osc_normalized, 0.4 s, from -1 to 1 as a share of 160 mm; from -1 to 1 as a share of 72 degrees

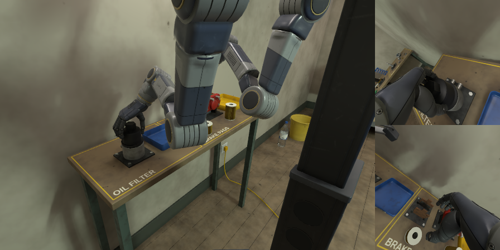R 451 -205 214, 0 0 -100, 100 2 0, 74, tips 15 2 125, 21 91 126, 4 91 125, -12 92 122, -27 90 109. L 499 134 107, 0 0 -100, -48 -88 0, 64, tips 15 -9 124, 22 -88 126, 3 -88 125, -12 -83 121, -28 -84 109. Base. Camera -158 505 496, 62 -65 -44, -72 -69 0

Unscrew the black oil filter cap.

[0.002, -0.003, -0.001, 0.000, 0.000, 0.000, -0.55, 0.000, 0.000, 0.000, 0.000, 0.000, 0.000, 0.000, 0.000, 0.000, 0.000, 0.000, 0.000, 0.000, 0.000, 0.000, 0.011, 0.010, 0.008, -0.004, -0.003, 0.671, -0.06, -0.023, 0.205, 0.037, 0.004, -0.126, 0.007, 0.003, -0.062, 0.007, 0.000, 0.000, 0.000, 0.000, 0.000, 0.000, 0.000, 0.000, 0.000]
